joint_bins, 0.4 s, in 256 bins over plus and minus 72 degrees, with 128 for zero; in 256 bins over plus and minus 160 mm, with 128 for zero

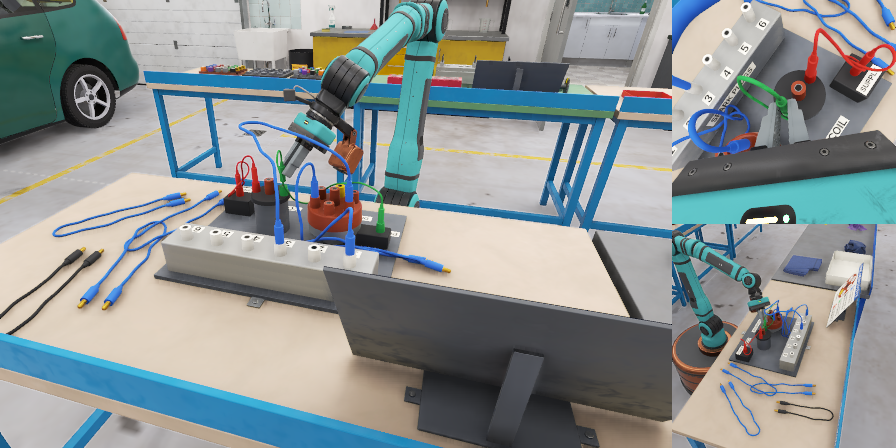R joints 8 -18 122 -30 45 -132, 572 -155 149, 48 -43 -76, -66 -75 1, 11. Base. Camera 1303 220 485, -81 -29 -50, -34 94 0

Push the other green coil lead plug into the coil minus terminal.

129 130 131 129 126 128 1 128 128 128
